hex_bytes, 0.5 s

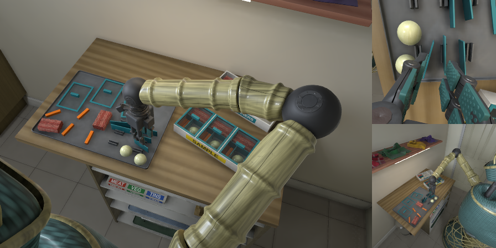R -112 868 562, 0 100 0, 61 0 80, 30. Base. Camera 954, 4 82 58, 100 -5 0

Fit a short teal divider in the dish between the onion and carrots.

81C7888457FE7FF7F2BB6800800800
